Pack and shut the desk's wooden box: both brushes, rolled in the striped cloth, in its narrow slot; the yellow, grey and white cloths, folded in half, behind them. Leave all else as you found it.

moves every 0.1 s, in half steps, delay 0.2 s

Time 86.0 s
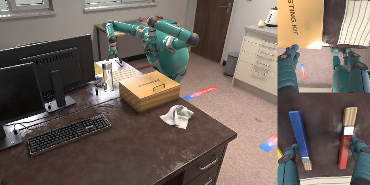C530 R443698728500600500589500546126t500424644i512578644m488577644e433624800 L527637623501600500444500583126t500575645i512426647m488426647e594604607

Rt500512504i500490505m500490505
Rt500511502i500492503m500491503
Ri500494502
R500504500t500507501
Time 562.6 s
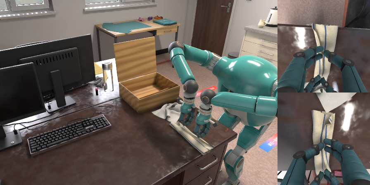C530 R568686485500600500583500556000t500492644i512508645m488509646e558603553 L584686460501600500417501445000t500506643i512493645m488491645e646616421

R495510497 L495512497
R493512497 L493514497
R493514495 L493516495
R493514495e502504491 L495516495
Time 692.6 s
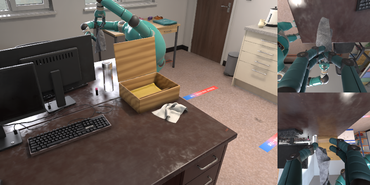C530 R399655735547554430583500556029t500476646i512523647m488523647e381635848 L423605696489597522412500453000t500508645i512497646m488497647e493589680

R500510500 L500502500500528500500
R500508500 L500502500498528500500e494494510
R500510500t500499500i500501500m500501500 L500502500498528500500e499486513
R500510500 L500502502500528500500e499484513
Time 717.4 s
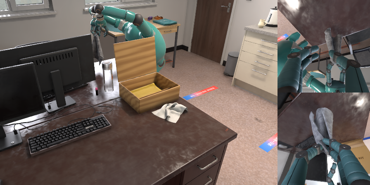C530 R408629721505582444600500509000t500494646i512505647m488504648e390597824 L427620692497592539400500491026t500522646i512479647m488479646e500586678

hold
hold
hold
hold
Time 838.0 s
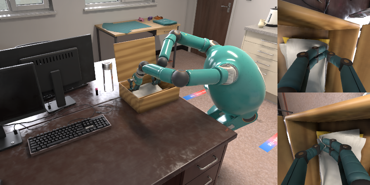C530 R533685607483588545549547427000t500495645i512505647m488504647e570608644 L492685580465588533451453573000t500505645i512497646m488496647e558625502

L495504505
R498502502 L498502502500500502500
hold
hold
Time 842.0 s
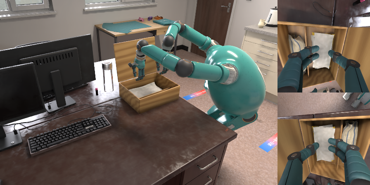C530 R542655593486597521553525419024t500479646i512520646m488520646e576593650 L501655566486597521446475580024t500521645i512480646m488480646e561611502

R540468522490504494500t500498500i500502500m500502500 L522484479
R549460526488506492500t500499500 L529482473
R554456529483508489500t500499500e524478562 L532480470
R552458531483508489500t500499500m500501500 L532480470
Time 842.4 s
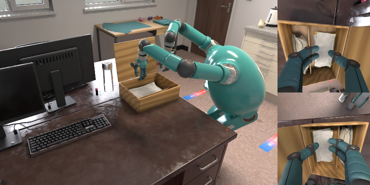C530 R548650597490598515552518417025t500478646i512520646m488521646e578591657 L504652563486597521446475580024t500521645i512480646m488480646e564610498

R547460528483508489500t500498500i500502500m500501500 L531482473
R543464527481508490500t500499500m500501500 L529486473
R542466530479510490500t500499500m500502500 L527488473
R537468537477512489500t500499500e521520573 L527488475e523490476
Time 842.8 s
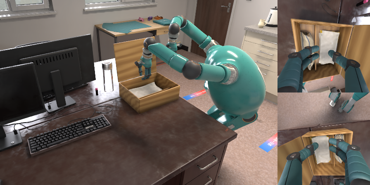C530 R560641603497600503548504412028t500477646i512522646m488522646e583587671 L511648556486597521446475580024t500521645i512480646m488480646e569608491

R533470544475514489500t500498500i500501500e522530579 L527488475
R528472551475514489500m500501500e533526583 L525490476
R523472556475512489500i500502500m500501500e543524582 L523492476
R518474562475512489500m500501500e551526581 L524492478
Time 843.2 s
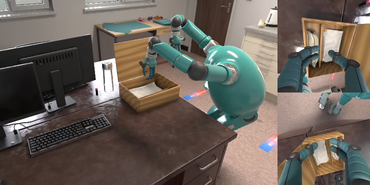C530 R568634610504599485540485409031t500475646i512523646m488524647e589590688 L517646551486597521446475580024t500521645i512480646m488480646e575607485

R513476565475512489500t500499500m500502500 L524492478
R508478564473514490500m500501500 L524492478
R504478563473514492500t500498500i500501500m500502500 L522494481
R496480562475512491500m500501500 L520494481
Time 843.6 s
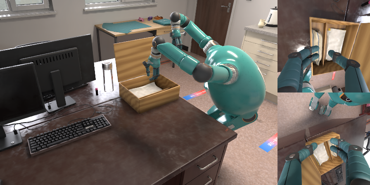C530 R573628623509594466529465411034t500474646i512525646m488525647e600596705 L523644546486597521446475580024t500521645i512480646m488480646e579607480

R491482559475512491500t500499500 L520496481
R486484555474512494500 L520498481
R483484553472512496500i500501500e550520532 L521498483
R479484554473512498500e549514526 L519498483
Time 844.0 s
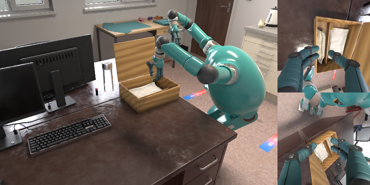C530 R572623636510584447517446418037t500472646i512526646m488526647e612604718 L527642541486597521446475580024t500521645i512480646m488480646e584607476

R477484554473512498500 L519496483
R476488557473510498500 L519496483
R474488559471510500500t500499500m500501500 L519498483
R475488561471512500500 L517498486
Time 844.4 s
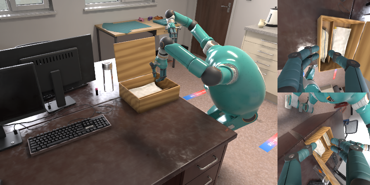C530 R568619648506571430509429430037t500472646i512527646m488526647e622608724 L532642538486597521446475580024t500521645i512480646m488480646e588608473

R475490561473512500500 L517498486
R480492546482508500500 L512500491
R486496530487506499500 L507500494
R488498521489504498500e501512504 L505500495
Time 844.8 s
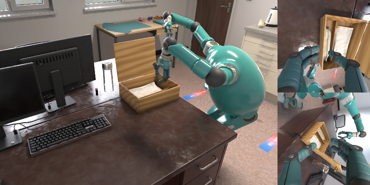C530 R562616661499554416504416446038t500472646i512527646m488527647e629612727 L536641534486597521446475580024t500521645i512480646m488480646e592609470

R488498521492504500500e495522505 L505500495
R491498523492504500500e491528506 L505500495
R490496527489504498500i500501500e491532506 L505500495
R484496538484506500500e487538507 L509498494
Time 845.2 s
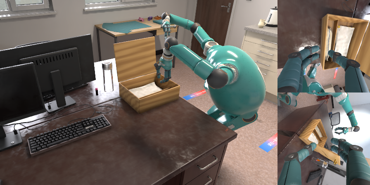C530 R559615666497547412501412453038t500472646i512527646m488527647e629614728 L537641533486597521446475580024t500521645i512480646m488480646e594609469

R477496550480508501500e487548507 L510498491
R474496557477510499500e485546505 L512500491
R474496555477510499500e486540503 L510500491
R478498546482508500500e486532501 L509500494
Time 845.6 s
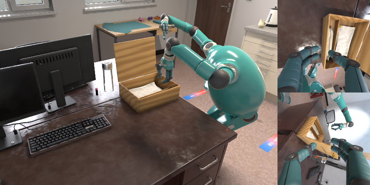C530 R556613674493537407499407463039t500472646i512527646m488527647e627623730 L539641532486597521446475580024t500521645i512480646m488480646e595609468

R483498533487504499500e489524498 L507500496
R490498519492502500500e489512498 L503498497
R495500507e500506500
Re502502500
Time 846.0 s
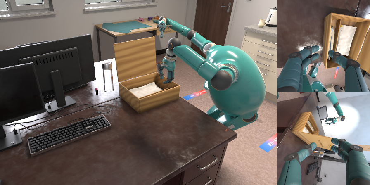C530 R551612684488524404497403476039t500472646i512527646m488527647e624630730 L541641530486597521446475580024t500521645i512480646m488480646e598609467

L500500500
R500502500
hold
hold
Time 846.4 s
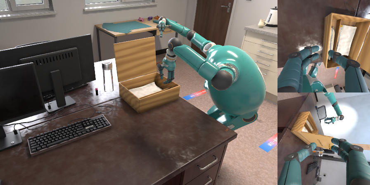C530 R550612685487522403497403478039t500472646i512528646m488527647e624631730 L541641530486597521446475581024t500521645i512480646m488480646e598610467

B500500501
B501498505
B503493514
B505487524
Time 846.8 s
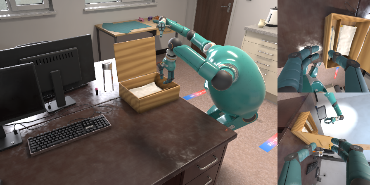C530 R550612685487522403497403478039t500472646i512528646m488527647e624631730 L541641530486597521446475580024t500521645i512480646m488480646e598610467

B507482533
B509478542
B511475550
B513471556
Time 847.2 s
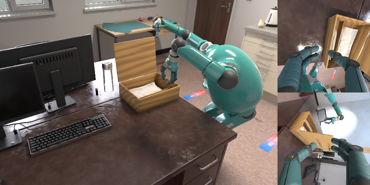C530 R541612682495522403499403478039t500472646i512528646m488527647e613631732 L545641527484597520440475576024t500521645i512480646m488480646e605610468

B514469561
B514467565
B515465568
B516465569
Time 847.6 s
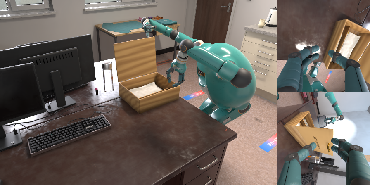C530 R522612673513522403503403478039t500472646i512528646m488527647e586631734 L554641520481597517427475564024t500521645i512480646m488480646e622610473

B516465569
B515466567
B514468563
B513471558
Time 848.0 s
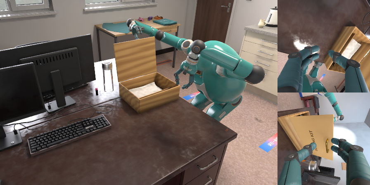C530 R502612657533522408508403479039t500472646i512528646m488527647e552631731 L566641515478597512415475547024t500521645i512480646m488480646e643610483

B512473552
B510476546
B508481537
B506486528
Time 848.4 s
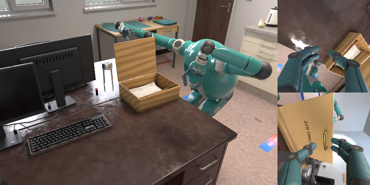C530 R489612642548522415511403481039t500472646i512528646m488527647e524631722 L576641512476597508409475532024t500521645i512480646m488480646e658610495

B504491519
B502495509
hold
hold
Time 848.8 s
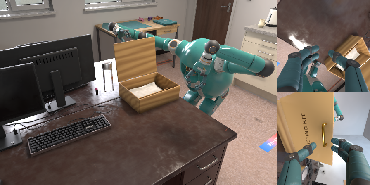C530 R484612634555522419513403482039t500472646i512528646m488527647e510631716 L580641512476597507406475524024t500521645i512480646m488480646e665610502

hold
hold
hold
R503502497
R506502492t500501500m500499500
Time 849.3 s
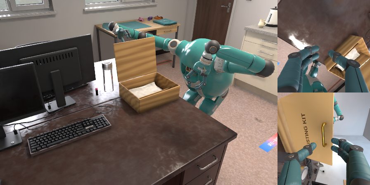C530 R484612634555522419513403482039t500472646i512528646m488527647e510631716 L581641512476597507406475525024t500521645i512480646m488480646e665610502

R511504487t500505499i500497500m500497500
R517506484t500503500m500498500e501510504
R518508481t500505499i500496499m500496499e501516504
R517508478t500501500i500498500m500498500e498520500
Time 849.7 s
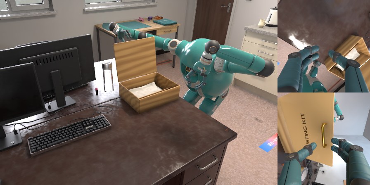C530 R485613632555522419513403482037t500473646i512527646m488526647e510631716 L580641512476597507406475525024t500521645i512480646m488480646e665610502

R517506476500502500500t500504499i500497499m500496499e495524497 Le500502498
R517508478t500500501i500498500m500499500e492526492
R517508478t500504499i500498499m500497499e494522493 Le502496502
R514508478t500500501i500499501m500500501e494518491
